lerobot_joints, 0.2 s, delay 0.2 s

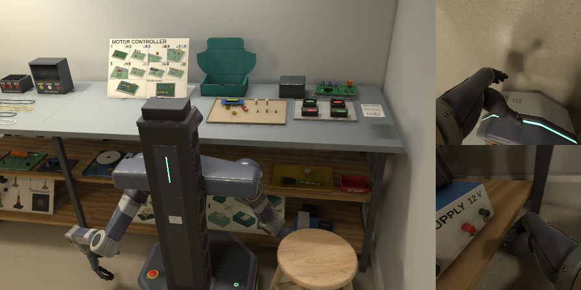R joints 51 29 75 24 47 -39 -68, 350 -598 17, 69 13 -72, 18 -98 0, 0, tips 16 37 124, 17 55 125, 6 45 65, -10 42 58, -21 41 53. L joints -36 -52 76 69 67 -100 56, 25 425 167, 26 -89 -38, 48 -23 85, 96, tips 15 12 123, 21 -106 124, 4 -106 125, -13 -107 122, -28 -104 102. Torso joints 17. Base. Camera -1145 -399 1545, 84 20 -50, 20 -98 -6
{"right_j1.pos": 50.9, "right_j2.pos": 28.6, "right_j3.pos": 75.1, "right_j4.pos": 24.1, "right_j5.pos": 46.6, "right_j6.pos": -39.5, "right_j7.pos": -68.0, "right_grip.pos": 0, "right_thumb_x.pos": 16.0, "right_thumb_y.pos": 37.4, "right_thumb_z.pos": 124.0, "right_index_x.pos": 16.5, "right_index_y.pos": 54.9, "right_index_z.pos": 124.6, "right_middle_x.pos": 6.5, "right_middle_y.pos": 44.9, "right_middle_z.pos": 64.6, "right_ring_x.pos": -9.8, "right_ring_y.pos": 41.6, "right_ring_z.pos": 57.9, "right_little_x.pos": -21.2, "right_little_y.pos": 41.2, "right_little_z.pos": 52.6, "left_j1.pos": -35.5, "left_j2.pos": -52.1, "left_j3.pos": 76.0, "left_j4.pos": 69.0, "left_j5.pos": 67.4, "left_j6.pos": -100.2, "left_j7.pos": 56.3, "left_grip.pos": 100, "left_thumb_x.pos": 15.0, "left_thumb_y.pos": 12.0, "left_thumb_z.pos": 123.1, "left_index_x.pos": 21.1, "left_index_y.pos": -105.7, "left_index_z.pos": 124.2, "left_middle_x.pos": 4.0, "left_middle_y.pos": -106.2, "left_middle_z.pos": 125.3, "left_ring_x.pos": -12.5, "left_ring_y.pos": -106.9, "left_ring_z.pos": 121.5, "left_little_x.pos": -28.1, "left_little_y.pos": -104.4, "left_little_z.pos": 102.2, "t1.pos": 17.3, "forward.pos": 0.0, "left.pos": 0.0, "turn_left.pos": 0.0}

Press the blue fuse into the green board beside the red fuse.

{"right_j1.pos": 42.6, "right_j2.pos": 25.4, "right_j3.pos": 77.1, "right_j4.pos": 33.9, "right_j5.pos": 48.0, "right_j6.pos": -39.8, "right_j7.pos": -61.6, "right_grip.pos": 0, "right_thumb_x.pos": 15.3, "right_thumb_y.pos": 39.4, "right_thumb_z.pos": 123.0, "right_index_x.pos": 17.4, "right_index_y.pos": 52.0, "right_index_z.pos": 123.6, "right_middle_x.pos": 6.5, "right_middle_y.pos": 43.7, "right_middle_z.pos": 67.4, "right_ring_x.pos": -10.2, "right_ring_y.pos": 41.8, "right_ring_z.pos": 60.1, "right_little_x.pos": -21.4, "right_little_y.pos": 40.1, "right_little_z.pos": 54.8, "left_j1.pos": -35.6, "left_j2.pos": -52.1, "left_j3.pos": 76.0, "left_j4.pos": 69.0, "left_j5.pos": 67.4, "left_j6.pos": -100.2, "left_j7.pos": 56.3, "left_grip.pos": 100, "left_thumb_x.pos": 15.0, "left_thumb_y.pos": 12.0, "left_thumb_z.pos": 123.1, "left_index_x.pos": 21.1, "left_index_y.pos": -105.7, "left_index_z.pos": 124.2, "left_middle_x.pos": 4.0, "left_middle_y.pos": -106.2, "left_middle_z.pos": 125.3, "left_ring_x.pos": -12.6, "left_ring_y.pos": -106.9, "left_ring_z.pos": 121.5, "left_little_x.pos": -28.2, "left_little_y.pos": -104.4, "left_little_z.pos": 102.2, "t1.pos": 17.3, "forward.pos": 0.0, "left.pos": 0.1, "turn_left.pos": 0.0}
